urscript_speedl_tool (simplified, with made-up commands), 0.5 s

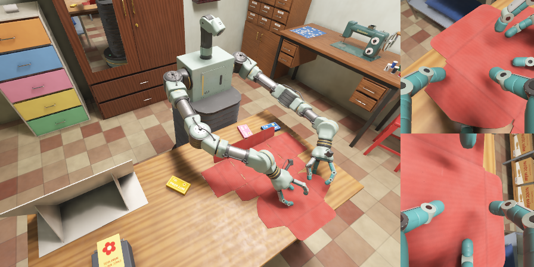R 421 844 462, 71 66 -25, 2 -38 -93, 69, tips 0 -43 146, 36 21 146, -37 22 147. L 536 833 531, -25 62 -74, -92 -39 -2, 66, tips 0 42 147, 35 -20 146, -34 -20 147. Base. Camera 876, 0 71 70, 100 -1 0

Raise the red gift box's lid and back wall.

right: speedl(in_tool([0.000, -0.055, -0.138, 0.13, 0.08, -0.13]), a=5)
right: rq_move(148)
right: set_thumb([0.000, 0.013, -0.004])
right: set_index([0.001, 0.002, 0.000])
right: set_middle([0.014, -0.001, -0.004])
left: speedl(in_tool([0.000, -0.001, 0.000, 0.00, 0.00, 0.00]), a=5)
left: rq_move(133)
left: set_thumb([0.000, 0.000, 0.000])
left: set_index([0.000, 0.000, 0.000])
left: set_middle([-0.003, 0.000, -0.001])
set_base([0.000, 0.000, 0.000])
